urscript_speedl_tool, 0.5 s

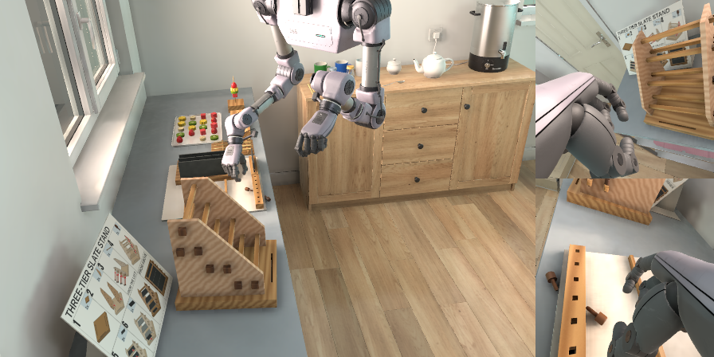R -165 1019 1782, 22 97 -6, -42 4 -91, 23, tips 16 21 109, 24 76 110, 5 43 74, -11 40 66, -27 37 60. L 89 706 1345, -4 100 -7, 69 8 71, 11, tips 15 -28 108, 22 -65 109, 5 -44 74, -11 -40 66, -27 -38 59. Base. Camera 1083, -3 50 87, 100 6 0

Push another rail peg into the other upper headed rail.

speedl(in_tool([0.000, 0.000, 0.000, 0.00, 0.00, 0.00]), a=5) # right
rq_move(216) # right
set_thumb([0.000, 0.002, 0.000]) # right
set_index([-0.001, -0.014, 0.000]) # right
set_middle([0.000, 0.000, 0.000]) # right
set_ring([0.000, 0.000, 0.000]) # right
set_little([0.000, 0.000, 0.000]) # right
speedl(in_tool([0.000, 0.000, 0.000, 0.00, 0.00, 0.00]), a=5) # left
rq_move(228) # left
set_thumb([0.000, 0.000, 0.000]) # left
set_index([0.000, 0.000, 0.000]) # left
set_middle([0.000, 0.000, 0.000]) # left
set_ring([0.000, 0.000, 0.000]) # left
set_little([0.000, 0.000, 0.000]) # left
set_base([0.000, 0.000, 0.000])
